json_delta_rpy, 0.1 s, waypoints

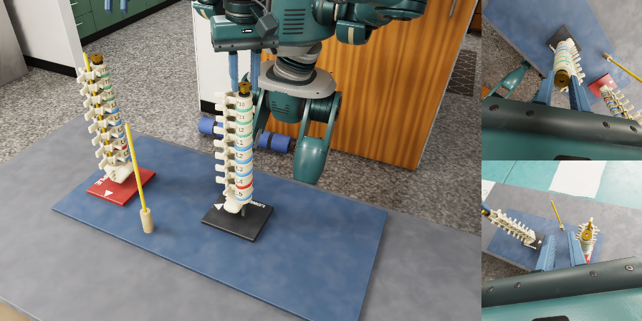R 477 -203 457, 63 36 -69, 50 -87 1, 21. L 513 112 370, 0 1 -100, 61 -79 -1, 25. Base. Camera 1103 405 701, -70 -36 -61, -45 89 0

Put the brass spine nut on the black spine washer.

{"right": {"position": {"x": 0.9, "y": -0.7, "z": 0.5}}, "left": {"position": {"x": 0.0, "y": -0.8, "z": -2.2}, "rotation": {"roll": -0.4, "pitch": 0.4, "yaw": -36.0}, "grip": 0.15}, "base": {"forward": -0.1, "left": -0.4, "turn_left": 0.0}}
